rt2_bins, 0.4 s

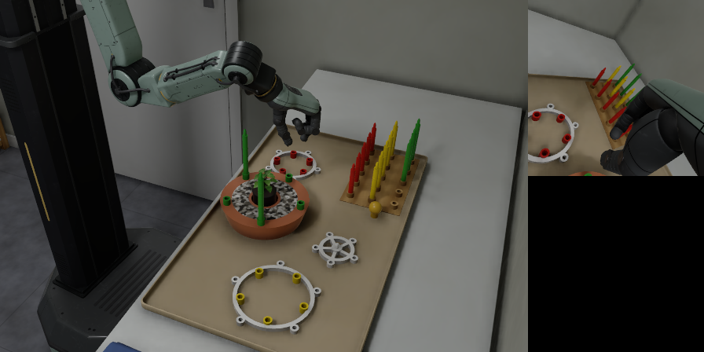R 576 93 170, 2 5 -100, 67 74 5, 9, tips 20 36 149, 21 76 150, 7 52 90, -14 48 79. Base. Camera 1055 -924 907, -39 70 -60, 87 49 0

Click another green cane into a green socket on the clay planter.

0 128 128 108 128 128 128 236 128 128 128 128 128 128 128 128 128 128 128 128 128 128 128
